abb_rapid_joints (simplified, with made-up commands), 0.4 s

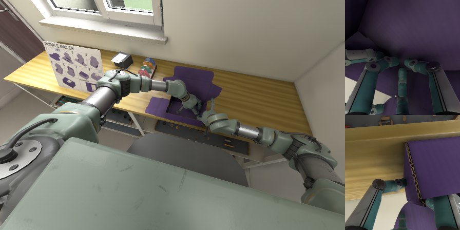R joints 51 32 -88 115 42 -93 60, 494 -89 38, 60 11 -79, 41 81 42, 82, tips 0 4 139, 28 22 151, -94 54 130. L joints 68 21 -100 80 96 -42 -32, 533 -31 24, 12 -56 -82, 18 82 -54, 15, tips 0 13 145, 14 -8 147, -14 -8 146. Torso joints 420. Base. Head 15 59. Camera 91 17 659, 49 13 -86, 26 -97 0
T_ROB_R: MoveAbsJ [50.9,32.3,-88.1,115.3,42.5,-92.5,59.5], v10, fine, tool0;
T_ROB_R: g_MoveTo 82.2;
T_ROB_R: Set_thumb [0.0,3.6,138.5];
T_ROB_R: Set_index [27.6,22.0,150.7];
T_ROB_R: Set_middle [-93.9,54.2,129.8];
T_ROB_L: MoveAbsJ [67.7,21.0,-100.0,79.8,96.1,-41.7,-32.2], v10, fine, tool0;
T_ROB_L: g_MoveTo 14.7;
T_ROB_L: Set_thumb [0.0,13.4,144.9];
T_ROB_L: Set_index [14.2,-8.2,146.5];
T_ROB_L: Set_middle [-14.2,-7.9,146.3];
Set_torso [419.9];
Set_base [0.0,0.0,0.0];
Set_head [15.0,59.1];

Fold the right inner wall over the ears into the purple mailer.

T_ROB_R: MoveAbsJ [50.9,32.2,-88.2,115.5,42.1,-92.8,59.5], v10, fine, tool0;
T_ROB_R: g_MoveTo 80.9;
T_ROB_R: Set_thumb [0.0,11.8,132.6];
T_ROB_R: Set_index [21.1,13.7,149.1];
T_ROB_R: Set_middle [-95.0,55.1,128.6];
T_ROB_L: MoveAbsJ [67.7,18.0,-100.2,78.1,94.9,-41.8,-30.0], v50, fine, tool0;
T_ROB_L: g_MoveTo 18.9;
T_ROB_L: Set_thumb [0.0,19.9,147.9];
T_ROB_L: Set_index [14.0,-8.0,146.9];
T_ROB_L: Set_middle [-14.4,-8.2,146.2];
Set_head [14.9,59.1];
